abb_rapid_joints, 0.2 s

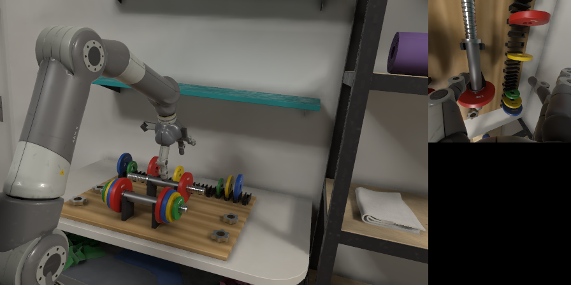R joints -4 14 -1 96 -14 56 -16, 680 35 161, 38 2 -93, 92 6 38, 126, tips 0 -76 176, 30 122 159, 0 73 178, -30 121 161. Torso joints 602. Base. Camera -299 -486 522, 91 34 -24, 37 -92 9
MoveAbsJ [-4.4,14.2,-1.4,95.6,-14.3,56.0,-16.0], vmax, fine, tool0;
g_MoveTo 126.4;
Set_thumb [0.0,-76.2,176.4];
Set_index [30.3,122.1,159.4];
Set_middle [0.0,73.4,178.3];
Set_ring [-30.3,120.5,160.7];
Set_torso [602.3];
Set_base [0.0,0.0,0.0];

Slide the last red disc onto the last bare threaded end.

MoveAbsJ [-7.6,16.9,-0.9,92.4,-15.0,51.6,-9.8], vmax, fine, tool0;
g_MoveTo 127.0;
Set_thumb [0.0,-75.5,176.3];
Set_index [30.3,125.1,156.4];
Set_middle [0.0,74.5,178.0];
Set_ring [-30.3,125.1,157.1];
